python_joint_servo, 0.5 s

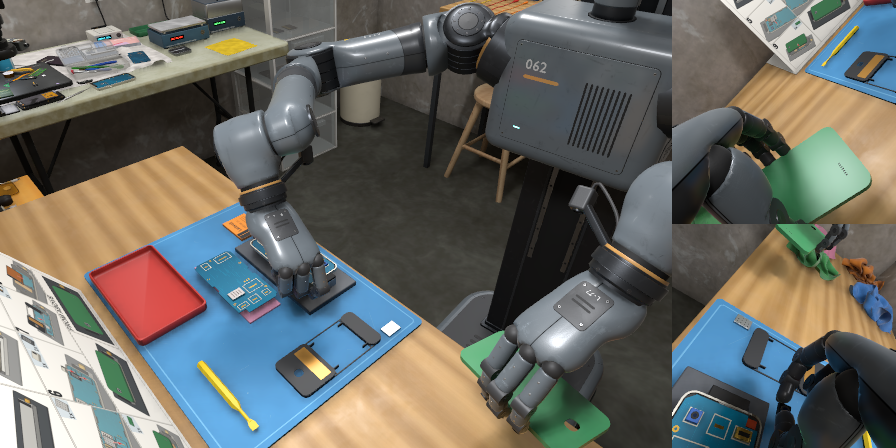R joints 54 61 -45 99 98 -68 -32, 594 -156 846, -2 -3 -100, 27 96 -3, 1, tips 17 34 108, 25 57 110, 6 45 63, -14 43 57. L joints 61 76 -50 105 -102 63 -155, 570 164 911, -1 1 -100, -94 34 1, 67, tips 17 -6 124, 27 -90 125, 6 -90 125, -16 -90 121. Torso joints 520. Camera 933 226 1355, -58 -54 -61, -67 74 -1
right.servo_j([0.938, 1.062, -0.782, 1.731, 1.708, -1.193, -0.558])
right.gripper.move(0.001)
right.move_thumb(0.017, 0.034, 0.108)
right.move_index(0.025, 0.057, 0.110)
right.move_middle(0.006, 0.045, 0.063)
right.move_ring(-0.014, 0.043, 0.057)
left.servo_j([1.066, 1.326, -0.866, 1.830, -1.785, 1.101, -2.709])
left.gripper.move(0.067)
left.move_thumb(0.017, -0.006, 0.124)
left.move_index(0.027, -0.090, 0.125)
left.move_middle(0.006, -0.090, 0.125)
left.move_ring(-0.016, -0.090, 0.121)
torso.move(0.520)

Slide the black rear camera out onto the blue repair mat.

right.servo_j([0.970, 0.941, -0.857, 1.568, 1.670, -1.155, -0.636])
right.gripper.move(0.000)
right.move_thumb(0.018, 0.043, 0.104)
right.move_index(0.024, 0.047, 0.104)
right.move_middle(0.006, 0.045, 0.064)
right.move_ring(-0.013, 0.043, 0.058)
left.servo_j([1.064, 1.326, -0.866, 1.830, -1.784, 1.099, -2.710])
left.gripper.move(0.052)
left.move_thumb(0.017, -0.019, 0.123)
left.move_index(0.030, -0.083, 0.125)
left.move_middle(0.006, -0.086, 0.124)
left.move_ring(-0.019, -0.089, 0.121)
